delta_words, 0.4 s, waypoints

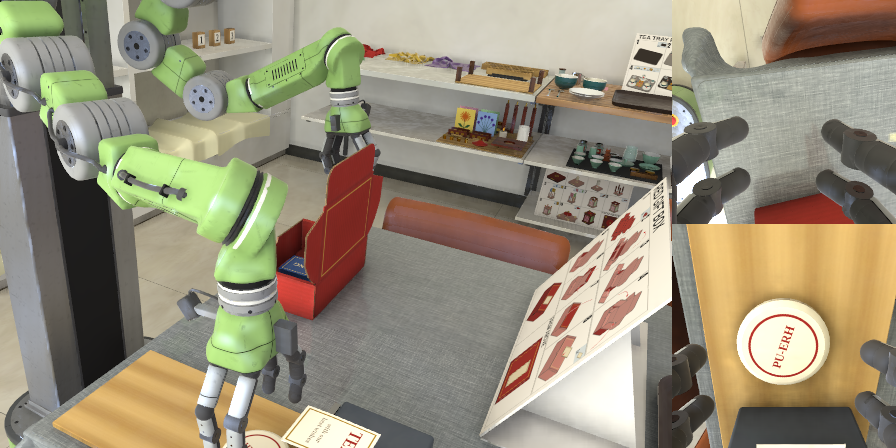R -59 474 498, 6 100 -3, 43 0 90, 94, tips 19 -55 146, 18 55 146, -18 55 146, -18 -55 146. L 61 424 1171, 16 98 -7, 81 -17 -56, 44, tips 18 30 147, 18 -30 147, -18 -30 147, -18 30 147. Base. Camera 551, 3 42 91, 100 -6 0

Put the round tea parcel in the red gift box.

R right 2 down 51 near 1 tipaway 1 tipleft 2 close 1t500500500i500500500m500500500r500500500 L right 0 tipaway 0 open 1t500500500i500500500m500500500r500500500 B500500500
